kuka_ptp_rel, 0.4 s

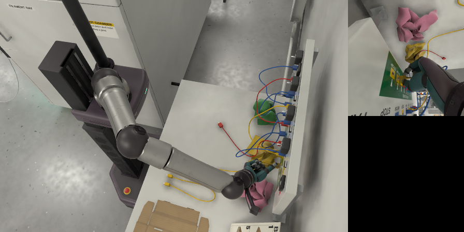R joints 46 75 43 62 13 50 105, 725 -95 208, 71 70 -7, -28 19 -94, 0, tips 13 40 123, 19 60 125, 7 45 62, -10 43 56, -22 41 51. Torso joints 806. Base. Camera 635 -531 1276, -27 45 -85, 94 30 -14

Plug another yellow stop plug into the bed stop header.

PTP_REL {A1 -1.69, A2 0.43, A3 -0.91, A4 -2.95, A5 -0.29, A6 2.06, A7 1.64}
